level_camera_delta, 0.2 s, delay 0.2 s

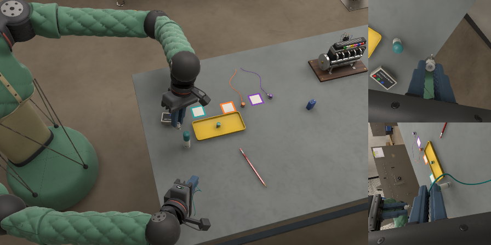R 0 905 366, 38 48 79, -4 87 -50, 5. L -52 886 566, -15 95 -29, -74 -30 -60, 14. Camera 1108, -3 84 54, 100 3 0

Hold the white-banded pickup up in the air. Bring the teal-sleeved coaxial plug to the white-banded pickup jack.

R511463497525500487495 L538490412485534492486
